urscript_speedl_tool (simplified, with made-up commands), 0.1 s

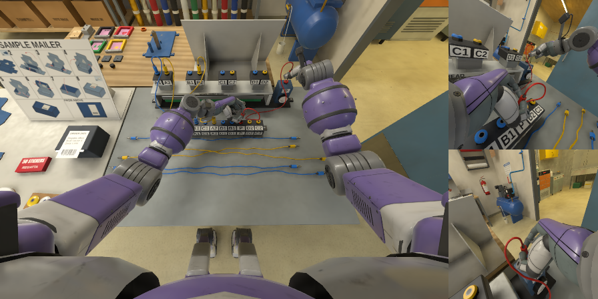R 272 421 573, -39 72 57, 82 -2 58, 3, tips 18 34 106, 18 59 107, 7 45 62, -10 44 56. L 81 485 394, 76 56 -32, -45 10 -89, 1, tips 19 -37 105, 18 -59 107, 6 -45 63, -10 -43 56. Base. Head 0 63. Camera 559, 0 89 45, 100 0 0

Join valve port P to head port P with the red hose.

right: speedl(in_tool([-0.019, 0.001, 0.031, 0.00, 0.00, 0.00]), a=5)
right: rq_move(255)
right: set_thumb([0.000, 0.000, 0.000])
right: set_index([0.000, 0.000, 0.000])
right: set_middle([0.000, 0.000, 0.000])
right: set_ring([0.000, 0.000, 0.000])
left: speedl(in_tool([-0.033, 0.006, 0.023, 0.04, 0.04, 0.03]), a=5)
left: rq_move(254)
left: set_thumb([0.000, 0.000, 0.000])
left: set_index([0.000, 0.000, 0.000])
left: set_middle([0.000, 0.000, 0.000])
left: set_ring([0.000, 0.000, 0.000])
set_base([0.000, 0.000, 0.00])
set_head([0.00, 0.00])
